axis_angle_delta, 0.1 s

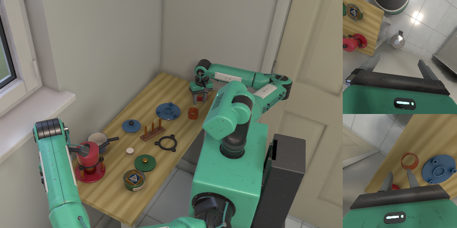R 264 -672 882, 0 1 -100, 83 56 0, 40. L 552 218 1201, 0 0 -100, 0 100 0, 110. Base. Camera 59 893 2193, 16 -73 -67, -97 -26 4

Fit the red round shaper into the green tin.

right position: 0.1 -5.2 -0.6; rotation: 0.02 0.02 -1.00 3.0
left position: 0.0 0.0 0.0
base: 0.0 0.0 0.0
